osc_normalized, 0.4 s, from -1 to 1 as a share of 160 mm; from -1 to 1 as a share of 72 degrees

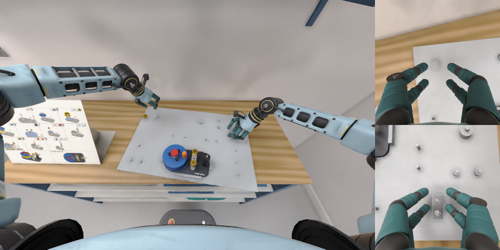R 506 -234 45, 6 42 -90, 99 -15 0, 32, tips 19 -24 131, 19 24 131, -19 24 131, -19 -24 131. L 616 189 144, 41 -11 -91, -26 -96 0, 35, tips 18 26 131, 19 -26 131, -19 -26 131, -19 26 131. Base. Head 0 52. Camera 130 0 581, 62 0 -78, 0 -100 0

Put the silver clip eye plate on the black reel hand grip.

[-0.002, 0.003, -0.040, 0.000, 0.000, 0.000, 0.42, 0.000, 0.000, 0.000, 0.000, 0.000, 0.000, 0.000, 0.000, 0.000, 0.000, 0.000, 0.000, 0.000, 0.000, 0.000, 0.000, 0.000, 0.000, 0.37, 0.000, 0.000, 0.000, 0.000, 0.000, 0.000, 0.000, 0.000, 0.000, 0.000, 0.000, 0.000, 0.000, 0.000, 0.000, 0.000, 0.000]
